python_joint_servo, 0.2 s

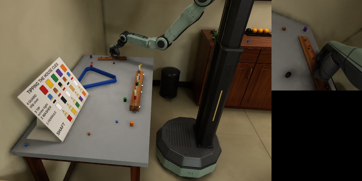R joints 25 30 63 -12 -56 19, 715 -317 12, 3 -2 -100, 75 -66 4, 5, tips 22 39 129, 24 73 131, 8 53 89, -13 48 79. Torso joints 693. Base. Camera 345 1323 767, 9 -83 -55, -99 -11 1
arm.servo_j([0.439, 0.524, 1.105, -0.211, -0.978, 0.339])
arm.gripper.move(0.005)
arm.move_thumb(0.022, 0.039, 0.129)
arm.move_index(0.024, 0.073, 0.131)
arm.move_middle(0.008, 0.053, 0.089)
arm.move_ring(-0.013, 0.048, 0.079)
torso.move(0.693)
base.move(0.000, 0.000, 0.000)

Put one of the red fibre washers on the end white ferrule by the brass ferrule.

arm.servo_j([0.438, 0.521, 1.110, -0.211, -0.981, 0.339])
arm.gripper.move(0.002)
arm.move_thumb(0.022, 0.040, 0.129)
arm.move_index(0.024, 0.068, 0.131)
arm.move_ring(-0.013, 0.048, 0.080)
